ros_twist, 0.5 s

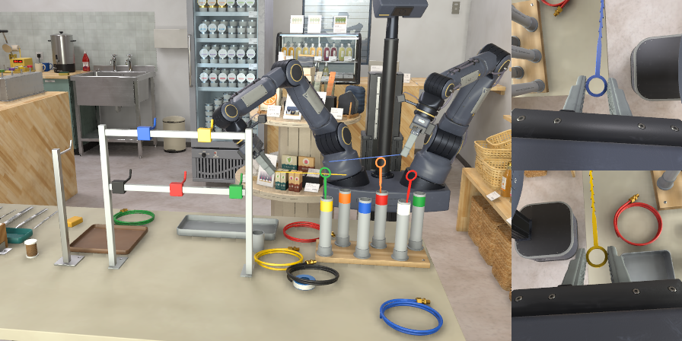R 444 -400 169, 0 64 -77, 100 0 0, 29. L 413 15 232, 11 -39 -91, -97 14 -18, 29. Base. Camera 2090 -231 632, -95 -13 -27, -13 99 0

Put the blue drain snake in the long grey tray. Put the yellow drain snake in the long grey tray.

right_twist: {linear: {x: 0.000, y: 0.001, z: 0.000}, angular: {x: 0.00, y: 0.00, z: 0.00}}
right_gripper: {position: 0.021}
left_twist: {linear: {x: -0.032, y: -0.009, z: -0.058}, angular: {x: -0.26, y: 0.34, z: 0.23}}
left_gripper: {position: 0.023}
cmd_vel: {linear: {x: 0.000, y: 0.000}, angular: {z: 0.000}}
